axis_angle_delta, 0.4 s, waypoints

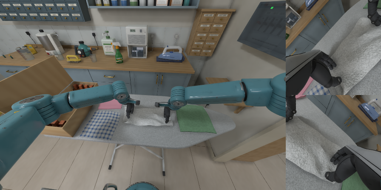R 475 -100 902, -33 2 -94, 94 -6 -33, 36, tips 15 21 124, 21 72 125, 4 72 125. L 485 125 903, -33 2 -94, -94 7 33, 36, tips 15 -22 124, 21 -72 125, 4 -72 125. Base. Head 6 43. Camera 139 8 1397, 73 7 -68, 10 -99 0

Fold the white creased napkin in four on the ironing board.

right position: 1.7 0.3 0.0; rotation: 0.08 0.87 0.49 3.8; gripper: 3.8; thumb: 0.0 0.1 0.0; index: 0.0 0.4 0.0; middle: 0.0 -0.1 0.0
left position: 1.1 0.5 0.0; rotation: 0.09 0.79 0.61 3.9; gripper: 3.8; thumb: 0.1 -0.1 0.0; index: 0.0 -0.4 0.0; middle: 0.0 0.0 0.0
base: 0.0 0.0 0.0
